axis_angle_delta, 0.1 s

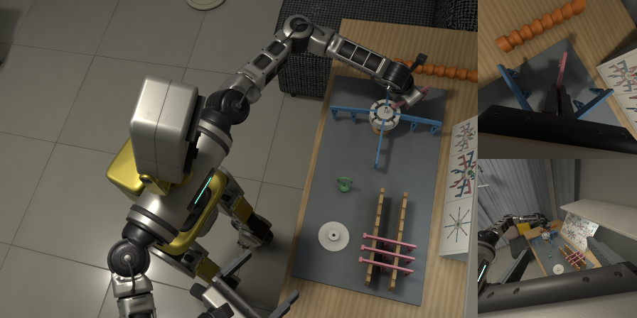R 374 -117 512, 23 93 -29, 97 -21 10, 110. L 418 607 110, 20 35 -92, 87 -49 0, 5. Base. Camera 543 -226 1443, -33 28 -90, 85 50 -16

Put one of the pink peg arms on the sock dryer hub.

left position: 0.0 0.0 -0.6; gripper: 0.0
base: 0.0 0.0 0.0
